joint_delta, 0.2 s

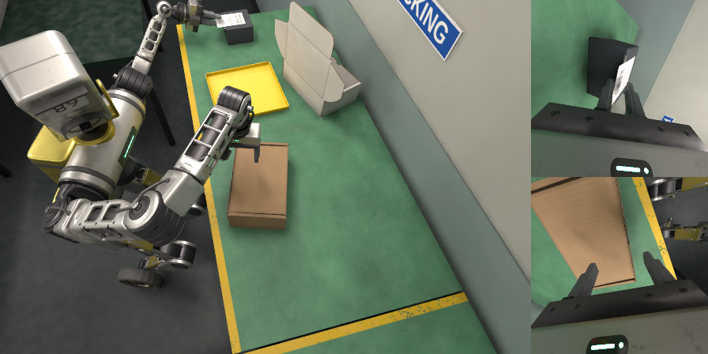R joints 120 9 -94 80 120 -96 -21, 411 17 156, -1 0 -100, -100 -6 1, 80. L joints 146 142 -87 96 -95 70 54, 201 710 82, 88 33 -34, 32 12 94, 20. Torso joints 222. Base. Camera 537 -459 881, -6 50 -86, 99 12 1

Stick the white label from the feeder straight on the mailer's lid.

R500499500499500499500500 L498499500501498500504480 B500500500
